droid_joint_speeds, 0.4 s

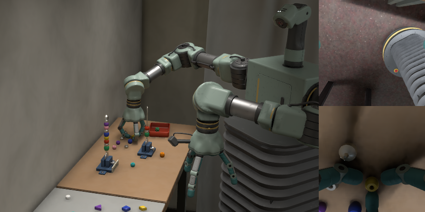R joints 76 92 -98 98 -116 80 29, 319 -582 0, 0 0 -100, -71 70 0, 27, tips 0 -21 133, 18 11 132, -18 11 132. L joints 103 36 -92 101 -117 114 -63, 495 170 202, 0 0 -100, 0 -100 0, 142, tips 0 82 147, 71 -41 147, -71 -41 147. Torso joints 327. Base. Camera 1225 1135 844, -49 -81 -34, -86 51 2

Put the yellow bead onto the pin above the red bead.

[0.00, 0.00, 0.00, 0.00, 0.00, 0.00, 0.00, 0.90, 0.000, 0.018, 0.000, -0.013, -0.008, 0.000, 0.013, -0.009, 0.000, 0.00, 0.00, 0.00, 0.00, 0.00, 0.00, 0.00, 0.00, 0.000, 0.000, 0.000, 0.000, 0.000, 0.000, 0.000, 0.000, 0.000, 0.000, 0.000, 0.000, 0.000]
